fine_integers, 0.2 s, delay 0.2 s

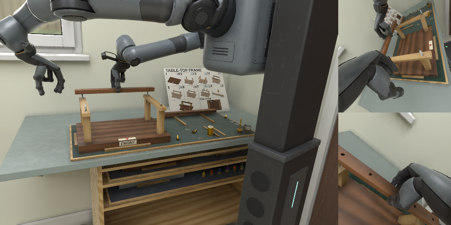R 588 211 207, 0 1 -100, 97 -22 0, 24, tips 16 25 123, 25 66 125, 6 66 125, -13 42 57. L 516 503 239, -1 1 -100, -37 93 1, 45, tips 16 -16 124, 26 -77 125, 6 -77 124, -13 -41 66. Base. Camera -419 670 432, 76 -58 -29, -60 -80 4
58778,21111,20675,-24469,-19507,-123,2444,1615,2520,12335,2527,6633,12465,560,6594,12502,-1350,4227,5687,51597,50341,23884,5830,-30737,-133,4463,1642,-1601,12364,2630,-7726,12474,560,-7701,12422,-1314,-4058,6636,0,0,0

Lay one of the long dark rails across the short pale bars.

58714,21105,19383,-24464,-19511,-115,928,1829,4633,11738,2428,5536,12164,560,5481,12086,-1326,4148,5732,51548,50336,23864,5830,-30740,-133,4473,1654,-1525,12366,2645,-7728,12472,560,-7704,12418,-1336,-4072,6581,0,0,-1
